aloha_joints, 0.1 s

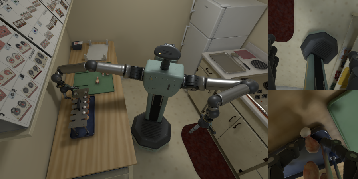R joints 136 64 119 40 65 72 -13, 275 -799 83, -4 21 -98, -100 5 5, 28, tips 0 -24 144, 23 103 129, 0 21 146, -23 101 131. L joints 155 67 -140 138 -83 23 -90, 354 339 131, 0 1 -100, 48 -88 -1, 126, tips 0 76 145, 23 -74 147, 0 -74 147, -23 -74 147. Torso joints 673. Base. Camera 953 -29 1106, -66 -16 -74, -24 97 1
[2.710, 1.176, -2.447, 2.404, -1.451, 0.405, -1.568, 1.00, 0.000, 0.076, 0.145, 0.023, -0.074, 0.147, 0.000, -0.074, 0.147, -0.023, -0.074, 0.147, 2.378, 1.116, 2.084, 0.698, 1.133, 1.248, -0.235, 0.22, 0.000, -0.024, 0.144, 0.023, 0.103, 0.129, 0.000, 0.021, 0.146, -0.023, 0.101, 0.131, 0.673, 0.000, 0.000, 0.000]

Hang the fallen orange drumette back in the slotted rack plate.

[2.711, 1.177, -2.447, 2.405, -1.452, 0.405, -1.568, 1.00, 0.000, 0.076, 0.145, 0.023, -0.074, 0.147, 0.000, -0.074, 0.147, -0.023, -0.074, 0.147, 2.307, 1.107, 2.138, 0.706, 1.128, 1.230, -0.266, 0.14, 0.000, -0.023, 0.144, 0.023, 0.102, 0.129, 0.000, 0.019, 0.146, -0.023, 0.103, 0.129, 0.673, 0.000, 0.000, 0.000]
